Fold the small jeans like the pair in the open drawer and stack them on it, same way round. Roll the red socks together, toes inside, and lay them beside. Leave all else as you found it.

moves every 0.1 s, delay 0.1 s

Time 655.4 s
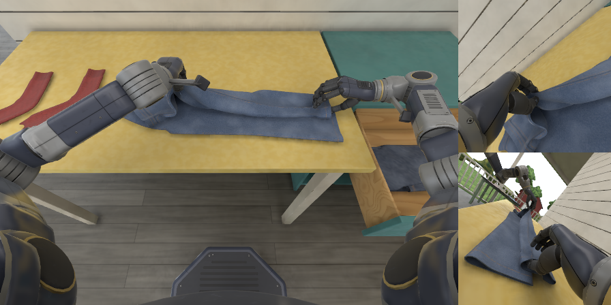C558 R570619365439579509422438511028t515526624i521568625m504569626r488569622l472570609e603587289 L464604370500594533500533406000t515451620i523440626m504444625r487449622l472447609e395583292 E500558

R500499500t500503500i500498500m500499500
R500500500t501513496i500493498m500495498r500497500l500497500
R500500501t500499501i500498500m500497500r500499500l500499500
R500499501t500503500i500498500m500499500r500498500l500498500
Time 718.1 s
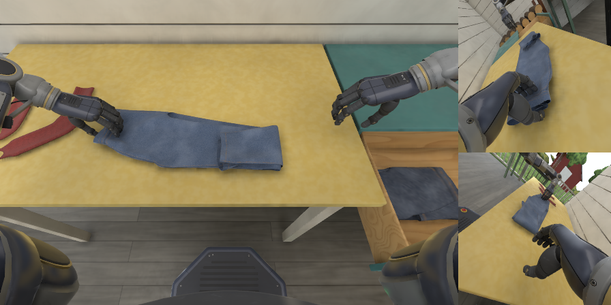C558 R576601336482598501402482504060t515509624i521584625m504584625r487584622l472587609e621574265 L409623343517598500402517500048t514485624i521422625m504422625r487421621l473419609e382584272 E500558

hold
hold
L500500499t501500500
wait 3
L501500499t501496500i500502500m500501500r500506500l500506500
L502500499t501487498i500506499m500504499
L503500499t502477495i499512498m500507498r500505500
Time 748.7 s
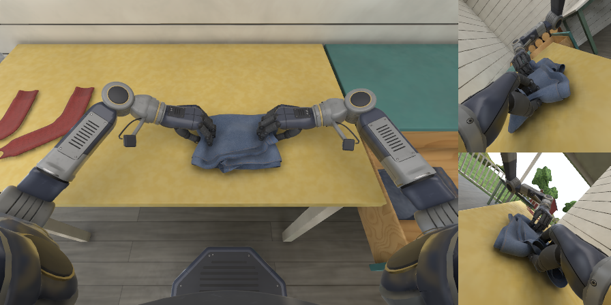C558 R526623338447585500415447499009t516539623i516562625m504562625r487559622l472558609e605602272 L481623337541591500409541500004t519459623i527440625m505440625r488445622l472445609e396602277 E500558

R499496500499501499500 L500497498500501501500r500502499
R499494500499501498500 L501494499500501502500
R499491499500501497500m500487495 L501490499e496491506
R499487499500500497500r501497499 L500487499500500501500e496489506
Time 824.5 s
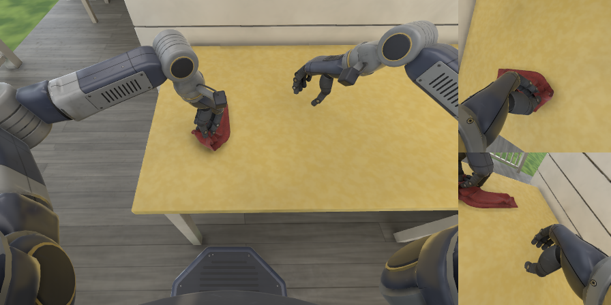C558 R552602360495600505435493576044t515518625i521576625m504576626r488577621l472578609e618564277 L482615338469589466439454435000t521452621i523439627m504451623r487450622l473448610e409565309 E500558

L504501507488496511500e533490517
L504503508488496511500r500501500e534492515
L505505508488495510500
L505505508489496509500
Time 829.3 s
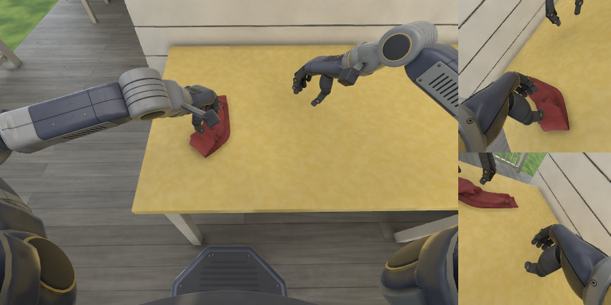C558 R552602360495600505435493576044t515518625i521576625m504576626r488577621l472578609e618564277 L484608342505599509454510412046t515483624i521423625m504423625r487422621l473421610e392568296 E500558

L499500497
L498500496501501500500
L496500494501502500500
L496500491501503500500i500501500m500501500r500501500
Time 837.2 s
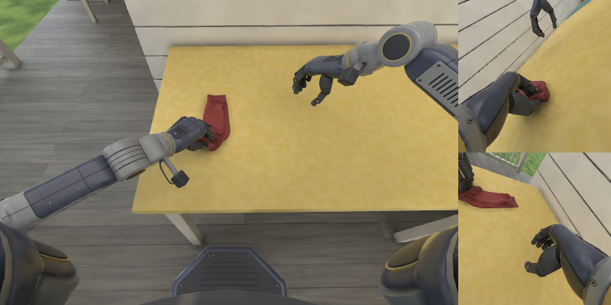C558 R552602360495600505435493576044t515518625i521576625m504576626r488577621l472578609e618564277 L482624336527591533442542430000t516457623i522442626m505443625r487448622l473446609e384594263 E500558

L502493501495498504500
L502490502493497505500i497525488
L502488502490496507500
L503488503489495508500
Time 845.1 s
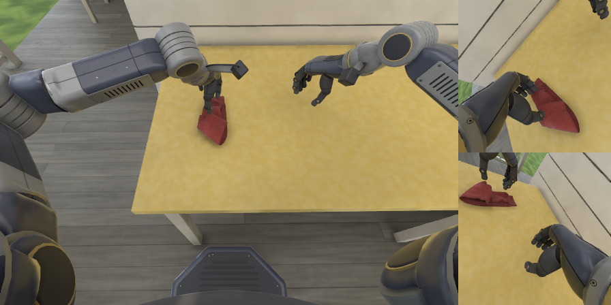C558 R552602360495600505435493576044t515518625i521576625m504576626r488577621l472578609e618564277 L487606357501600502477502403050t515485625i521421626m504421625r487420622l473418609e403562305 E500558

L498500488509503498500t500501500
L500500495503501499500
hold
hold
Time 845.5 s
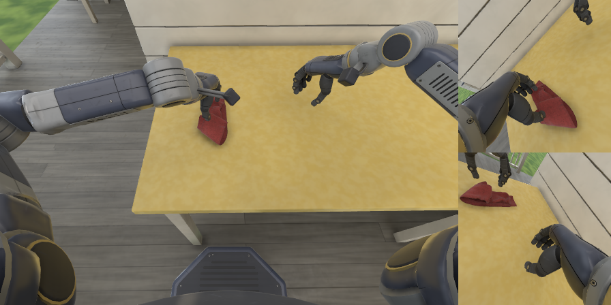C558 R552602360495600505435493576044t515518625i521576625m504576626r488577621l472578609e618564277 L486606353504599513474514404051t515486625i521420626m504420625r487419622l473417609e400564303 E500558

L499499498500501500500
L499499496501502500500
L499500494501504500500
L500501493501505499500t500498500i500501500m500501500r500501500l500501500
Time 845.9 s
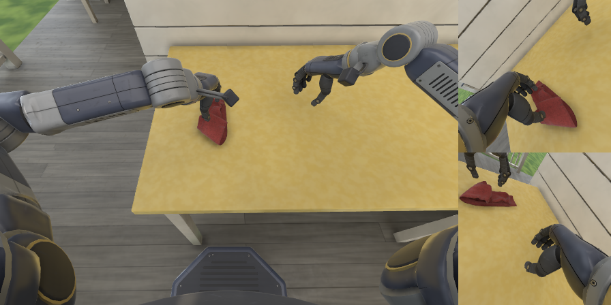C558 R552602360495600505435493576044t515518625i521576625m504576626r488577621l472578609e618564277 L486606352504599514472514405052t515487625i521420626m504420625r487419622l473417609e399564302 E500558

L499501492501506499500t500499500
L499501490502507499500r500502500l500502500
L499502489502508499500t500494499i499503499m500502499
L499504490502509499500t500499500i500501500m500501500r500502500
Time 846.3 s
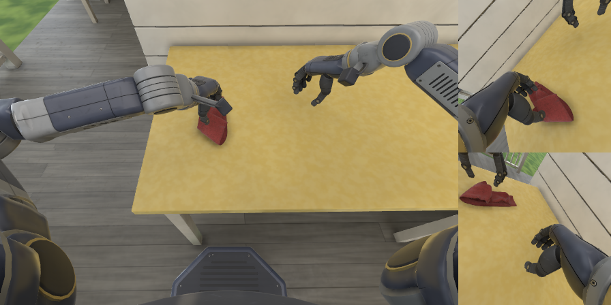C558 R552602360495600505435493576044t515518625i521576625m504576626r488577621l472578609e618564277 L486607349506599515464516408050t515486625i521421626m504421625r487420622l473419609e396565299 E500558

L499506490502510498500t500494500i500503500m500502500e490503488
L499506491503510498500t500501500i500499500m500499500r500502500l500502500
L499507493503510499500t500495500i500503500m500501500r500501500
L499508494502510499500t500501500i499500500m501500500r500501500
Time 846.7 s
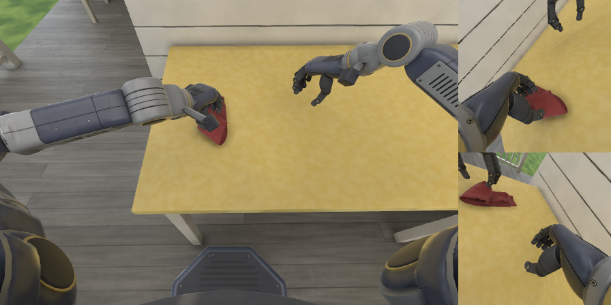C558 R552602360495600505435493576044t515518625i521576625m504576626r488577621l472578609e618564277 L486610345511598518450521416044t515482624i521423625m504422625r487423622l473420609e390568293 E500558

L499509495502510498500t500495499i500503500m500502500r500501500
L499510497502509499500t500502500i500501500m500502500
L500512498502506499500i501500500
L500514499i500499500
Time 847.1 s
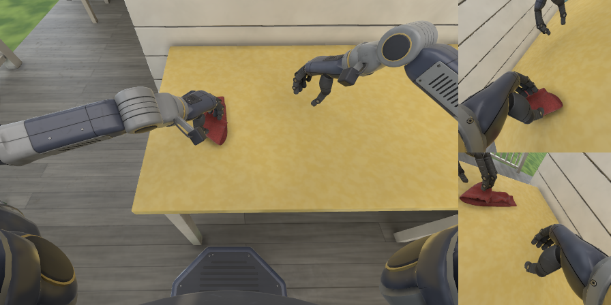C558 R552602360495600505435493576044t515518625i521576625m504576626r488577621l472578609e618564277 L486614344515597519439524425040t515480624i521425625m504424625r487424622l473421609e387570289 E500558

L500514499
L500513499
L499511499
L499508499
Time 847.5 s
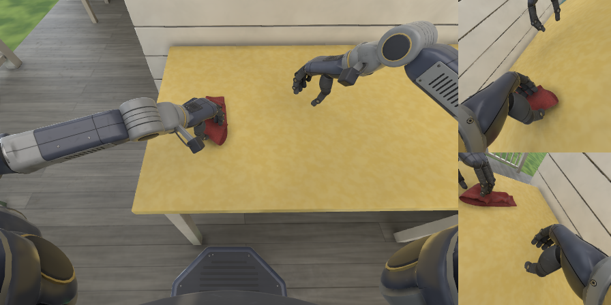C558 R552602360495600505435493576044t515518625i521576625m504576626r488577621l472578609e618564277 L486620344516597519438525425042t515482624i521424625m504424625r487424622l473421609e387574288 E500558

L499504499
hold
hold
hold
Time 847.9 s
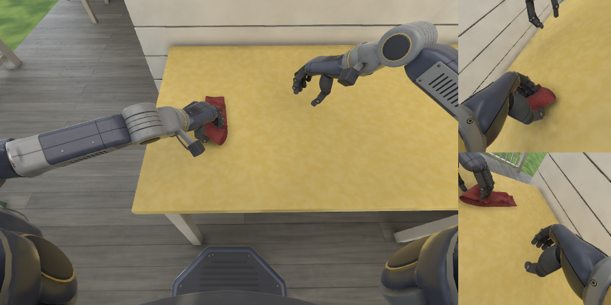C558 R552602360495600505435493576044t515518625i521576625m504576626r488577621l472578609e618564277 L486622344516597519438525425042t515482624i521424625m504424625r487424622l473421609e387576287 E500558

hold
L500500499
L500501500
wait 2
L500501499
hold
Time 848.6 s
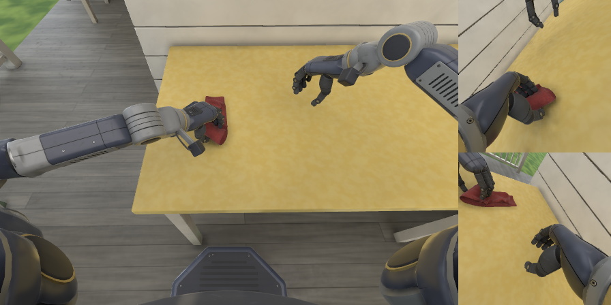C558 R552602360495600505435493576044t515518625i521576625m504576626r488577621l472578609e618564277 L486622344516597519438525425042t515482624i521424625m504424625r487424622l473421609e388577287 E500558

hold
L500501499
Lt500501500
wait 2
L501501500t500497500i500502500m500501500r500506500l500506500
L502502501t501487498i500507499m500503499
L502502501501500499500t502473493i500513497m500507498
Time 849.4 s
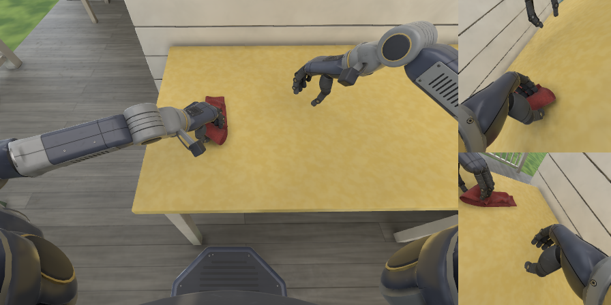C558 R552602360495600505435493576044t515518625i521576625m504576626r488577621l472578609e618564277 L487623344516597519438525425040t515480624i521425625m504425625r487427622l473425609e388577287 E500558

L502502501t504462485i499521494m500511497r500503500l500503500
L501500500502500498500t504466484i499520494m500512497r500504500l500504500
L501500500t503477489i499517495m500511498r500505500l500506500
L501500500502500498500i500519494r500505500l500506500
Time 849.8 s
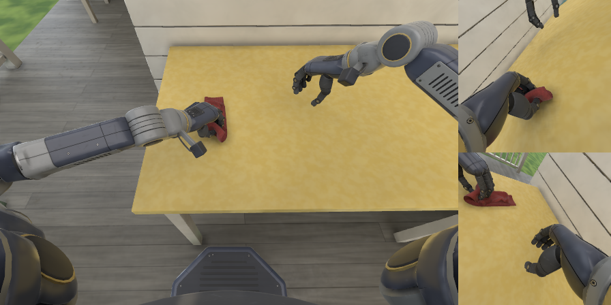C558 R552602360495600505435493576044t515518625i521576625m504576626r488577621l472578609e618564277 L487623345518596521439528426007t516456618i520435624m504434623r487432622l473430609e388579287 E500558

L501500501502500498500i500520494m501510498r500505500l500505500
L501500501503500498500t503481491i500519495r500505500l500504500
L501500500504500498500t502482492i499518495r500505500l500504500
L501500500504500497500t502482492m500508498
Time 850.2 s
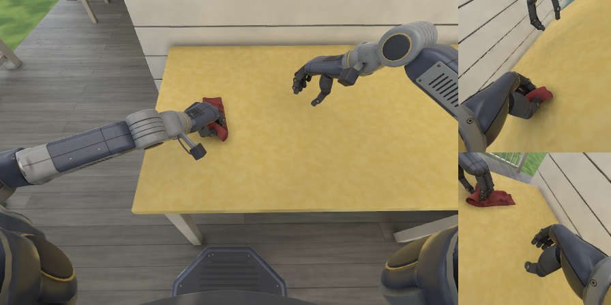C558 R552602360495600505435493576044t515518625i521576625m504576626r488577621l472578609e618564277 L488623346521595525440532427006t517457620i521436625m504436624r487438622l473436609e388582285 E500558

L501500500503500497500t501485494i499516495r500503500l500503500
L500500500502500498500t500490497i500513497m500506499r500503499
Lt500495499i500510497m500504499l500502500
Lt499497500i500508498r500503499
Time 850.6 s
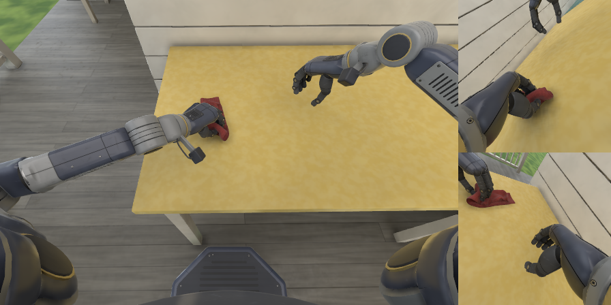C558 R552602360495600505435493576044t515518625i521576625m504576626r488577621l472578609e618564277 L488623346524593529441537428007t517459621i521436626m504437625r487440622l473440609e388586282 E500558

Lt499499500i500507498m500503499l500502500
Lt499500501i500505499m500502500
Lt499501500i500504499
Lt499501500i500503499
Lr500502500
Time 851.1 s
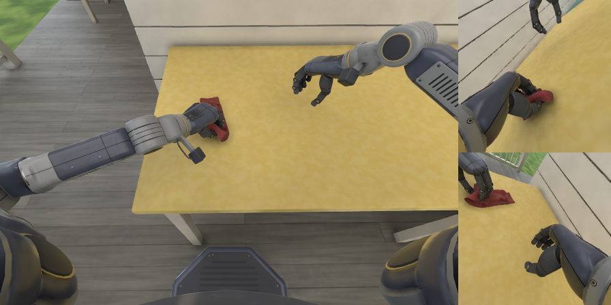C558 R552602360495600505435493576044t515518625i521576625m504576626r488577621l472578609e618564277 L488623346524593529441537428011t516464623i521439625m504438625r487442621l473442609e388586282 E500558

Lt499500500i500502500
Lt499500500i500501500
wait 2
L499501500503500498500t499500500
L499501500505500496500t500494499i500504499m500502500
L500501500505500495500t502480493i499511496m500505498
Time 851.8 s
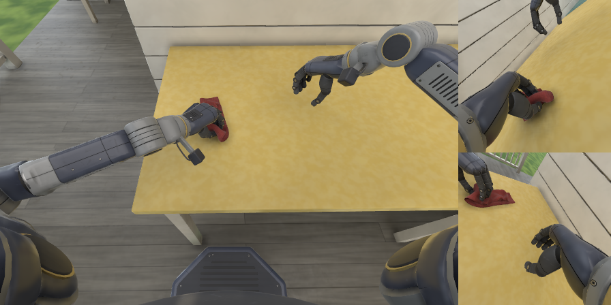C558 R552602360495600505435493576044t515518625i521576625m504576626r488577621l472578609e618564277 L488623347526591531442540430012t516466624i521439625m504439625r487443622l473442609e388588280 E500558

L500501500506500495500t504467484i499519492m501509496
L500501500506500495500t505462478i499523490m501512494l500501500
L500500500506500496500t505464479
L500500500504500497500r501502500
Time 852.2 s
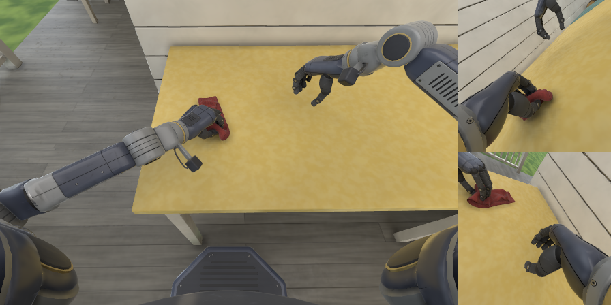C558 R552602360495600505435493576044t515518625i521576625m504576626r488577621l472578609e618564277 L489623347532586539445550433006t516460622i520439625m504440625r487443622l473442609e389595273 E500558

Li499525489m500512495l500501500
Lt505465479m500513495
Lr500503499l500501500
Lt504464479l500501500
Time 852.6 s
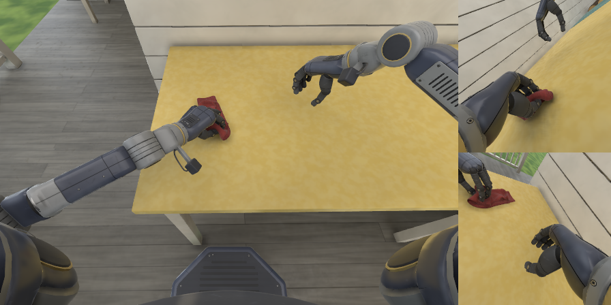C558 R552602360495600505435493576044t515518625i521576625m504576626r488577621l472578609e618564277 L489623347534585541446553435005t517460622i527440625m504440625r488444622l473443609e389598270 E500558

Lm501514494l500502500
hold
Lt504463479r500503500
Lt504463478
L500499499499498501500
L500497498498497501500i492524490
L501495498498495501500
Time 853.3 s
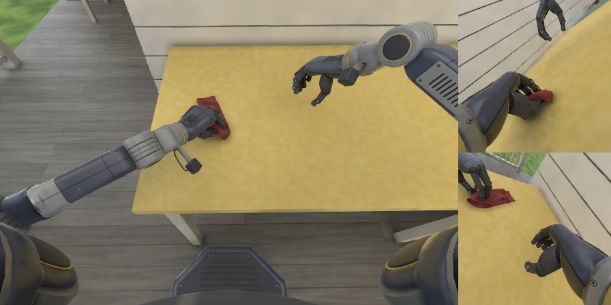C558 R552602360495600505435493576044t515518625i521576625m504576626r488577621l472578609e618564277 L489623347532586540447552433005t518460623i527440625m504440626r487445623l473445609e390599271 E500558

L501493498497494502500m501515493
L501492497496492503500t504462478i493524489r501503499l500501500
L501491496495490503500e511505513
L501490495494489503500i495526488e514505517
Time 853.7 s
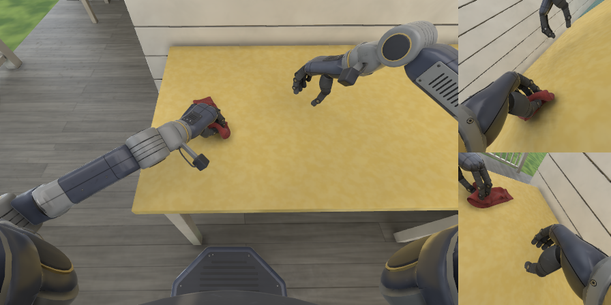C558 R552602360495600505435493576044t515518625i521576625m504576626r488577621l472578609e618564277 L489621347526588539451547426005t517460623i525440626m504440626r487446623l473445609e393601273 E500558

L501491495494487504500e518506520
L501493495493487504500t507461477
L501494495492487503500
L500494494492487502500
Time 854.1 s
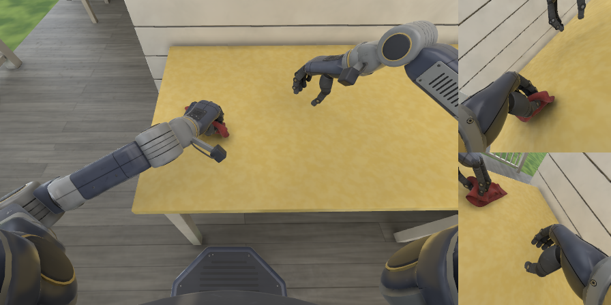C558 R552602360495600505435493576044t515518625i521576625m504576626r488577621l472578609e618564277 L489617345515593534464537414005t515460623i521440626m504441626r488446622l473446609e400603281 E500558

L500495493492487502500
L501496493491487502500
L501497494491487502500r500503499
L501497494492488502500m501515494
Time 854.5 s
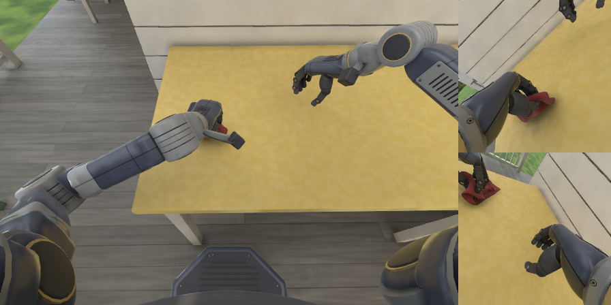C558 R552602360495600505435493576044t515518625i521576625m504576626r488577621l472578609e618564277 L489615341506597522483523404005t514460623i521441626m504441626r488446623l473446609e412603292 E500558

L500497494494490502500l500501500
L500498494495492502500i499526488m501515493
L500499495495493501500
L500499497496495501500i499526488
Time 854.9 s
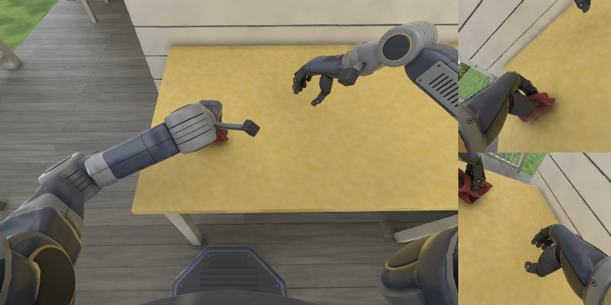C558 R552602360495600505435493576044t515518625i521576625m504576626r488577621l472578609e618564277 L489615339501599514496514401005t514461623i521441626m504441626r487447622l473447609e417602296 E500558

L500500497498497501500
L500500498499498500500t508459476
Le499497502
hold
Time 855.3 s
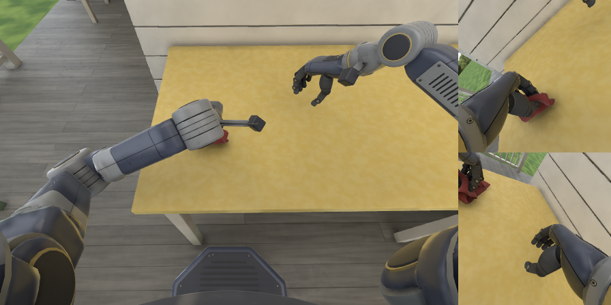C558 R552602360495600505435493576044t515518625i521576625m504576626r488577621l472578609e618564277 L489615338500599510501510401004t513461623i521442626m504441626r487447622l473447609e420601299 E500558

hold
hold
L499499499
L498499499
hold
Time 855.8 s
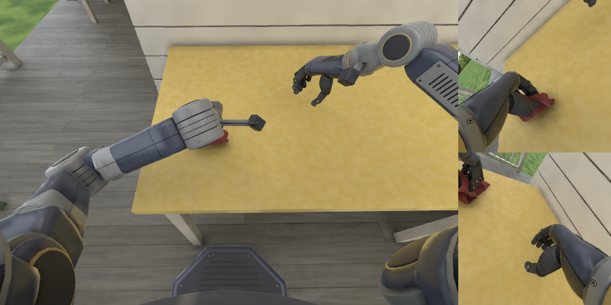C558 R552602360495600505435493576044t515518625i521576625m504576626r488577621l472578609e618564277 L489615338500599510501510401004t513461624i521442626m504441626r487447622l473447609e419601299 E500558

hold
hold
L499499498500500498500
L498499498499501496500
L498499497499501494500
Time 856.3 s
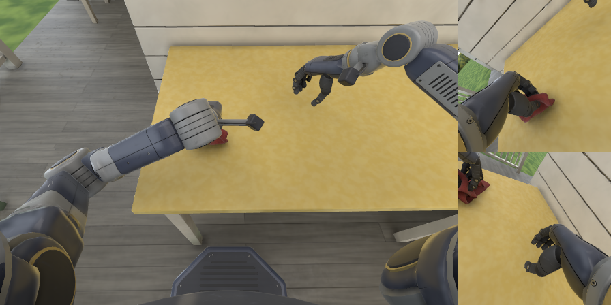C558 R552602360495600505435493576044t515518625i521576625m504576626r488577621l472578609e618564277 L489615338502600510501510400004t513461624i521442626m504441626r487447622l473447609e419601298 E500558

L498499496499501492500
L497500494498502490500
L496500494497502489500
L496499494497502488500
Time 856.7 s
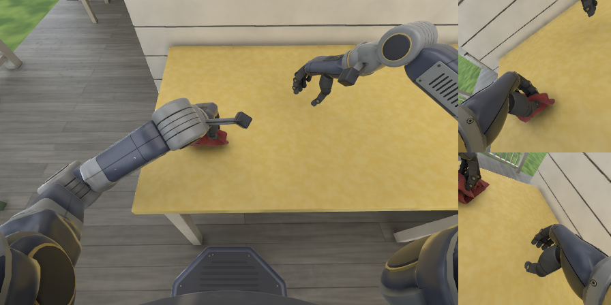C558 R552602360495600505435493576044t515518625i521576625m504576626r488577621l472578609e618564277 L489615336515599507500507400004t513461624i521442626m504441626r487447622l473447609e415605292 E500558

L496499494498502487500
L497499494498502487500
L497499494498502487500e493513475
L497500494497502487500e494512474
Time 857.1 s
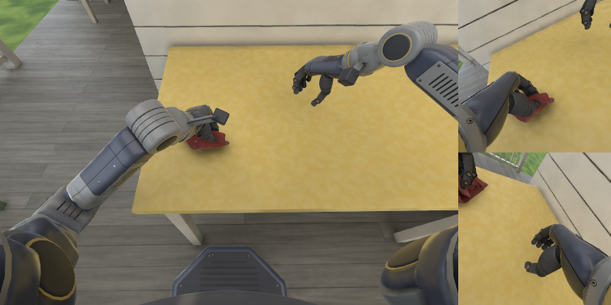C558 R552602360495600505435493576044t515518625i521576625m504576626r488577621l472578609e618564277 L488614334534594503498504400004t513461624i521442626m504441626r487447622l473447609e412612281 E500558

L496500494497502488500
L497500495498502490500
L498500496499502491500
L498499497499501493500
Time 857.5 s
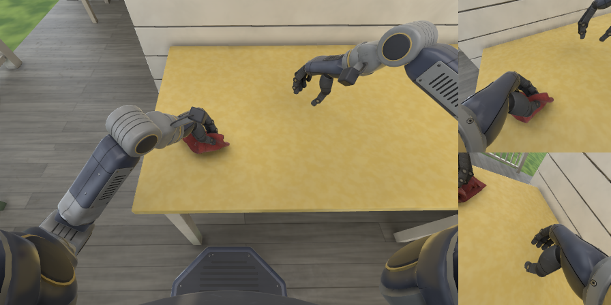C558 R552602360495600505435493576044t515518625i521576625m504576626r488577621l472578609e618564277 L488614332549587498495501400004t513461624i521442626m504441626r487447622l473447609e410617270 E500558

L498499497499500495500
hold
hold
hold
